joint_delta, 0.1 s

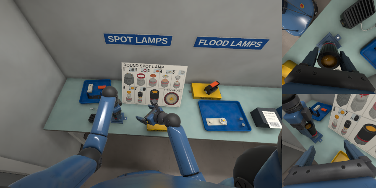R joints -7 -15 114 29 -58 142, 474 -78 147, 60 48 -64, 62 -78 0, 94. L joints -15 17 79 0 -97 -49, 529 96 78, 0 0 -100, 90 44 0, 68. Torso joints 772. Base. Camera 101 -9 887, 56 -7 -82, -13 -99 0

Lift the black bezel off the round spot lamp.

L501500500501501205500 B500500500
